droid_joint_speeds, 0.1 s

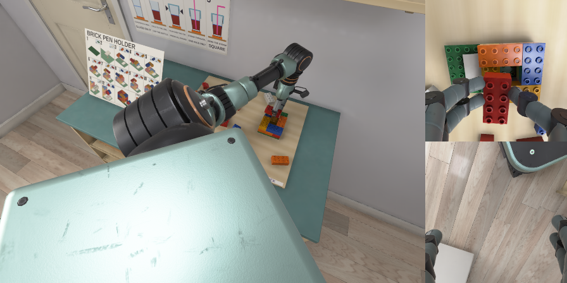R joints -27 19 100 17 -72 -67, 249 -332 654, 0 0 -100, 34 94 0, 126, tips 0 -75 146, 12 74 147, -12 74 147. L joints 27 39 72 36 -103 28, 513 518 898, -1 -1 -100, -77 -64 1, 25, tips 0 22 144, 12 -20 146, -12 -20 146. Torso joints 747. Base. Head 71 55. Camera 77 69 1498, 19 53 -82, 94 -33 0

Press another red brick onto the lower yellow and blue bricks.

[0.00, 0.00, 0.00, 0.00, 0.00, 0.00, 0.00, 0.000, 0.000, 0.000, 0.000, 0.000, 0.000, 0.000, 0.000, 0.000, -0.05, -0.02, -0.03, -0.03, 0.17, 0.08, 0.92, 0.000, 0.000, 0.000, 0.000, 0.000, 0.000, 0.000, 0.000, 0.000, 0.000, 0.000, 0.000, 0.00, 0.00, 0.00]
